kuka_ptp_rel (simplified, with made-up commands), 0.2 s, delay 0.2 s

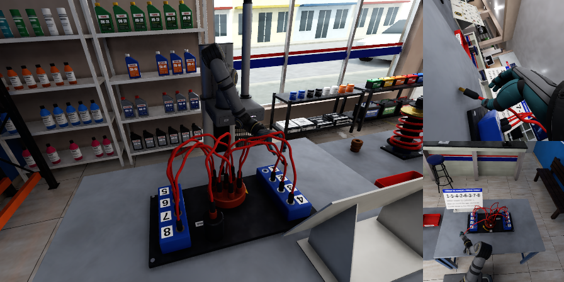R joints 37 52 32 129 -37 -57 -44, 516 80 72, 70 6 -71, 51 65 56, 28, tips 13 19 105, 18 59 105, 4 60 105. Torso joints 572. Base. Camera 1155 -344 531, -86 19 -48, 24 97 -5

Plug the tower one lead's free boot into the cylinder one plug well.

PTP_REL {A1 -2.32, A2 4.09, A3 -1.64, A4 -3.47, A5 -1.93, A6 -0.35, A7 -1.64}
GRIP(28.3)
